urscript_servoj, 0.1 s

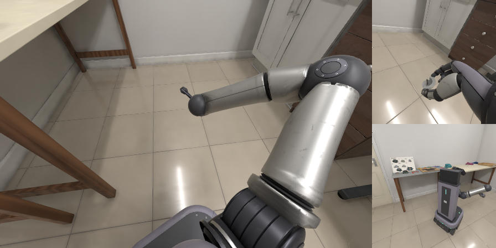R joints 156 52 6 122 60 69 -18, 477 -361 443, 49 -2 -87, -2 -100 2, 22, tips 13 16 104, 13 63 105, 5 37 58, -8 34 52. Torso joints 229. Base. Camera 116 -43 898, 55 -35 -76, -53 -85 0
servoj([2.7254, 0.9092, 0.0991, 2.1296, 1.0534, 1.2048, -0.3224])
rq_move(186)
set_thumb([0.013, 0.016, 0.104])
set_index([0.013, 0.063, 0.105])
set_middle([0.005, 0.037, 0.058])
set_ring([-0.008, 0.034, 0.052])
set_torso([0.229])
set_base([0.000, 0.000, 0.0000])

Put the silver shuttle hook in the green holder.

servoj([2.7220, 0.9082, 0.1034, 2.1275, 1.0550, 1.2059, -0.3230])
rq_move(233)
set_thumb([0.013, 0.019, 0.104])
set_index([0.013, 0.060, 0.104])
set_middle([0.005, 0.037, 0.059])
set_ring([-0.008, 0.034, 0.051])
set_torso([0.252])
